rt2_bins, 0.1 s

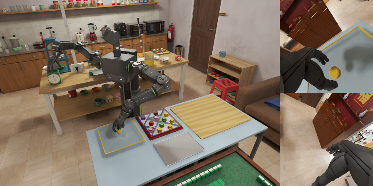R 359 -440 400, 0 0 -100, 100 0 0, 81, tips 13 -10 103, 18 89 104, 3 90 105, -11 90 102, -24 88 86. L 500 257 93, 0 0 -100, -90 43 0, 53, tips 13 -7 105, 20 -72 105, 6 -72 105, -9 -34 55, -18 -33 50. Base. Camera 1255 842 934, -76 -40 -50, -45 89 -4

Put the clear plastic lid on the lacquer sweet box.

0 128 128 128 128 128 128 0 128 128 128 128 128 128 128 128 128 128 128 128 128 128 128 128 127 125 128 128 129 107 128 126 128 128 130 128 128 130 128 128 128 128 128 128 128 128 128 128
